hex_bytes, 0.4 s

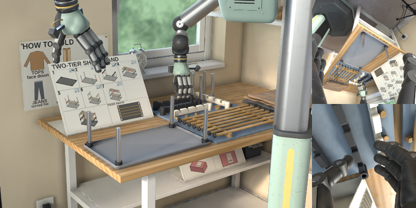R 114 573 2055, 1 99 -14, 41 -13 -90, 32, tips 0 -26 145, 23 24 146, 0 24 146, -23 24 146. L -209 262 1274, 12 97 24, -90 0 43, 126, tips 0 76 145, 23 -74 147, 0 -74 147, -23 -74 147. Base. Camera 666, 0 29 96, 100 -1 0

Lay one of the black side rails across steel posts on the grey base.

86973E8C894D8C15DEBE48008008008008008008008008008008008007FE7FC7FF800800800000800800800800800800800800800800800800800800800
